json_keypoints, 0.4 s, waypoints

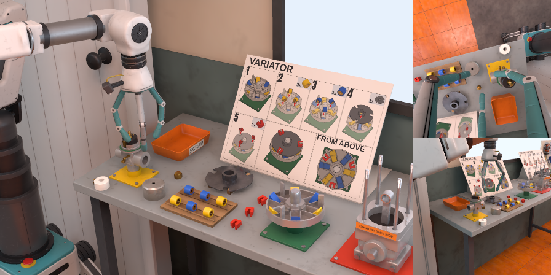R 567 56 144, 0 0 -100, -77 64 0, 66, tips 0 -39 199, 34 20 199, -34 20 200. Camera 1702 -989 952, -58 66 -47, 77 64 -5
{"arm": {"points": [566.9, 56.0, 264.5, 599.8, 28.8, 144.4, 534.0, 83.7, 144.5], "thumb": [0.0, -39.0, 199.5], "index": [33.8, 19.5, 199.1], "middle": [-34.2, 20.0, 199.7]}}

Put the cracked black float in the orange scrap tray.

{"arm": {"points": [492.8, 80.7, 279.2, 525.0, 53.5, 159.0, 459.4, 108.1, 159.4], "thumb": [0.0, -38.8, 199.5], "middle": [-34.0, 20.1, 199.8]}}
